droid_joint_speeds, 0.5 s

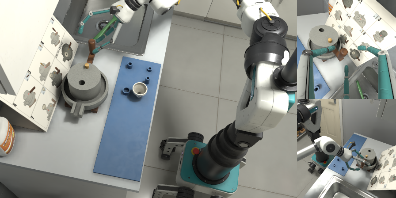R joints 83 64 -75 129 63 -56 129, 651 -134 973, 57 43 -70, 54 -84 -7, 87, tips 0 -50 200, 43 25 200, -43 25 200. Torso joints 267. Base. Camera 369 587 1932, 2 -49 -87, -97 -23 11

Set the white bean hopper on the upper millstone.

[-0.01, 0.17, 0.18, 0.04, 0.74, 0.21, -0.27, 0.50, 0.000, 0.000, 0.000, 0.000, 0.000, 0.000, 0.000, 0.000, 0.000, 0.000, 0.000, 0.000, 0.000]
